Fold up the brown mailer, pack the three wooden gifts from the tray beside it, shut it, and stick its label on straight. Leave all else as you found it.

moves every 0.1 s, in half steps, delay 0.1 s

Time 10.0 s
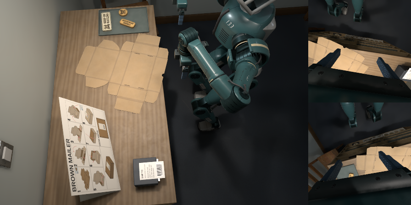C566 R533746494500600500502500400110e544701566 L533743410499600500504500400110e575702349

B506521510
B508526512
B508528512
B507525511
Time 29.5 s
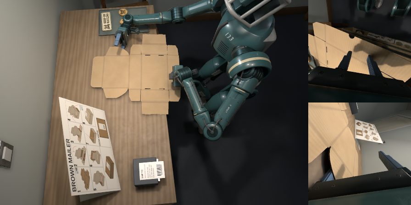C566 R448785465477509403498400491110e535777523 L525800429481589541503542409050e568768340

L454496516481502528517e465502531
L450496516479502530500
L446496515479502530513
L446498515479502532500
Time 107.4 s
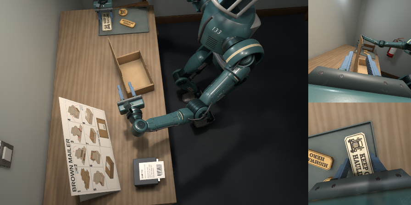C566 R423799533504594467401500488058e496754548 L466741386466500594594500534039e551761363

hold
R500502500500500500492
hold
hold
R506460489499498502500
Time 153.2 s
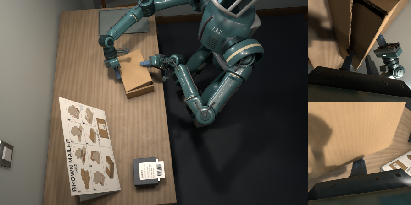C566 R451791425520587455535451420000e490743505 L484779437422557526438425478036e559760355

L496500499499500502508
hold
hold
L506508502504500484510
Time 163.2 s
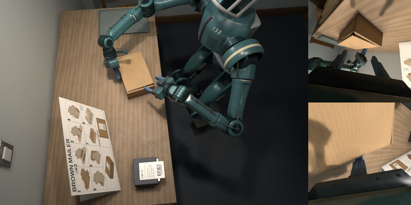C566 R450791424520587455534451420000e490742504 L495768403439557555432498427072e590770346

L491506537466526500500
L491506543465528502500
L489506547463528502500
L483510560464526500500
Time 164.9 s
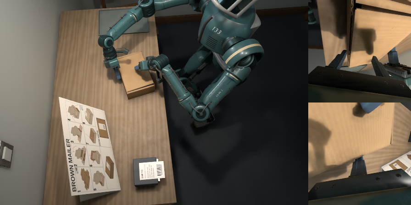C566 R451791424520587455534451420000e490742504 L483783434457582538411467469075e555768364

R504500501 L483502494
R504500501 L489500496
hold
hold
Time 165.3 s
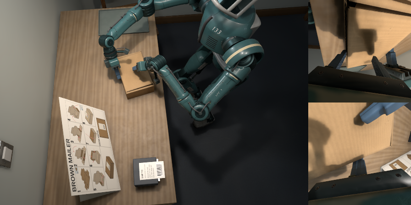C566 R451791424520587455534451420000e489743505 L481784434458582538410468469077e554768364

hold
L501500498
L503498499
L502494501
L497490501
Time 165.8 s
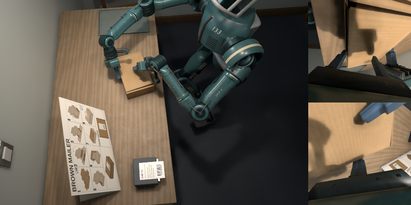C566 R451791424520587455534451420000e489743506 L481783434457582538411468469076e554768364

L492490499
L487496495
L487498495
hold
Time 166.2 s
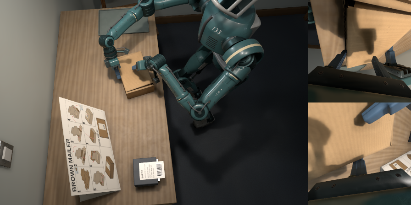C566 R451791425519587455534451420000e489743506 L480782434458582538410468469077e553767365

hold
hold
L491490497502498494500
L489482496505498485500
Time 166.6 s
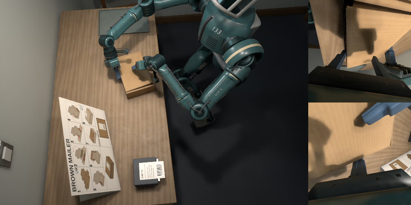C566 R451791425519587455534451420000e489743506 L480782434459583538410469469077e553767365

L488478493507500481500
L488478493507500481500
L487478495507498481500
L485478495507498481500
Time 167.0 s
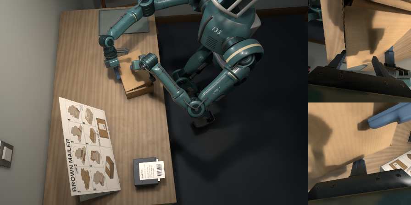C566 R451791424519587455534451420000e489743506 L478777434472586543406486468077e548763367

L485480495507498481500
L486480493507498481500
L486480493507498481500
L484480492507500481500
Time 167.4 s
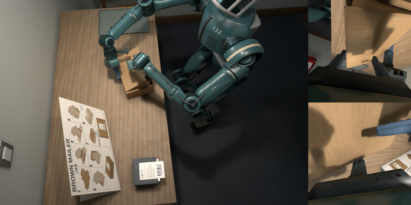C566 R451791424519587455534451420000e489743506 L476772433486586548406503467077e543758371

L483482494507500481500
L483486494506498483500
L487492495503498491500
hold
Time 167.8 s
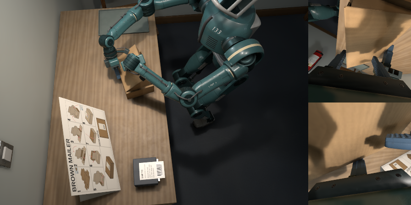C566 R451791424519587455534451420000e489743506 L474768432500585553407520468077e538752376

hold
hold
L501494498497498501500
L504484499
L501474496
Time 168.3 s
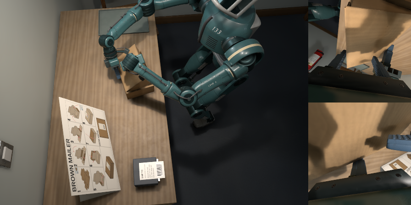C566 R451791425519587455534451420000e489743506 L474767432500585553407520468076e538752376

L496468488
L495466473
R497496503 L500468458502500501497
R477474517 L514472439508496496500e521484459
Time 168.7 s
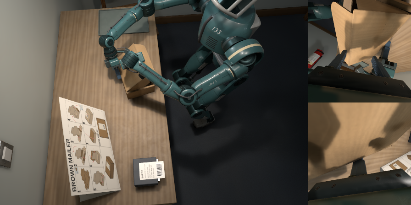C566 R451791424520587455534451420000e489743506 L474761429499585552407519467075e537748376

R455454535 L527478425513492492494e536490441
R448458556 L537484426521486489500e545508440
R450474573 L540488436531480484494
R454482585 L539492450535478481500
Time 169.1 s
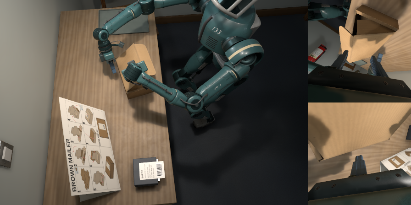C566 R444784432520587455534451420000e489738506 L479756414499579561411527464067e544747365

R461488590 L539494463535478481495
R473490592 L540498476536480483500
R485490595e496494575 L543500481536480483494
R497492597499500502500e499498591 L543500486535478481500
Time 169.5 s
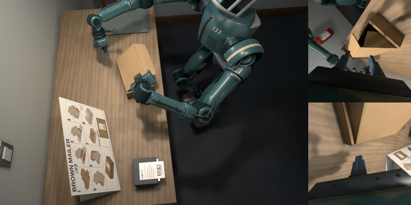C566 R436780451520587455534450420000e488737516 L488754405497560580422549460056e556757356

R506492589e507500592 L541498492532480482500
R508496554 L527498497520488490500
hold
hold
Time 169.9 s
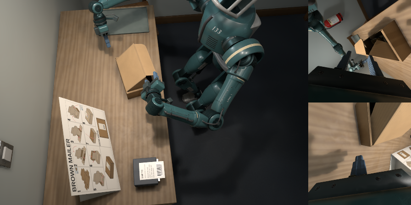C566 R436779469520587454535450420000e489737533 L496754403491542590434566463050e568765352

hold
R510498512502518494508 L504514499517492493500
R522498523504536489512 L510528497532482488497
R527498525505544487500 L512532496536478488500
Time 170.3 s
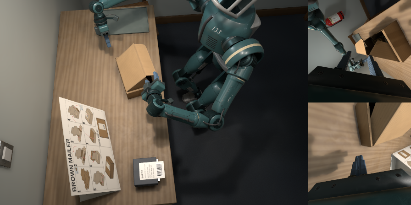C566 R437779470519587454529450418003e489737536 L496755403489537592437569465050e570767352

R528498523505544487507 L511530498538478488492
R528498523505544487500 L510530497538478488500
R529498521503542486508 L508528503535478487492
R529498519503542486500 L498520523525484490500
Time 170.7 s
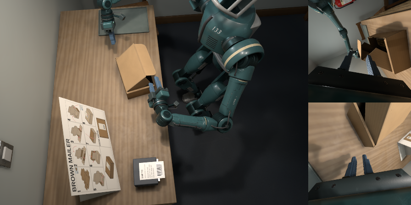C566 R444779475511587452496452412019e494738550 L499762402475511596449583477041e584779354

R532500518503544486507e520488544 L489512543514492497492
R533500514503544486500 L483506553507496498500
R534498512503542486509 L483502551503500499492
R535498510505544487500 L489500530
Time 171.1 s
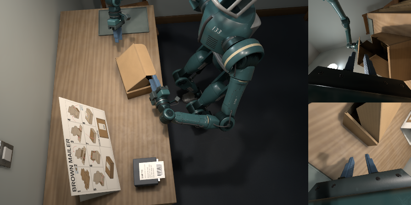C566 R451779479504587452463456418034e499736560 L497765410467500595455588484025e588785359

R535498510505544487508 L497500509500500500493
R535496509503544486500 L500500500
R534498506503542486509 L500500500499500502496
R534498506503542486500
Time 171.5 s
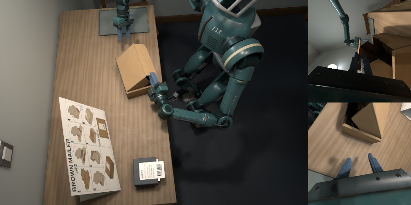C566 R459778481496589454434463435050e503735567 L496765414468500595455588485010e586786360

R535498504505544487510 L500500500500500500497
R535496502505544485500
R532496499503540486500 L498496499501500498500
R519500500501526492500 L492484497505500485500
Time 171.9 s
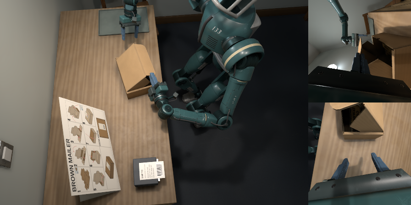C566 R466778482491591459413473459069e506733570 L496765414468500595455588485002e586786360

L485470495508500471500
R500500500 L479464493510500465500
L477464492513500464500
R500500500 L477464492513500464500
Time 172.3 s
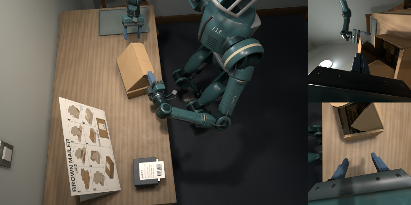C566 R469778482489591461408476470069e506733571 L492760413467501595472595490002e582783358

L476466491513500464500
L472468490515500465500
L470470489514500467500e469472491
Re498492499 L468470488513500464500
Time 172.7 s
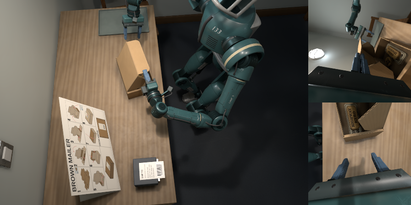C566 R469778482489591461408476470069e506733571 L486752411468500595503600501002e574776355

L466472488513500464500
L465474490512500466500
L464476489512498466500
L462480486514498467500
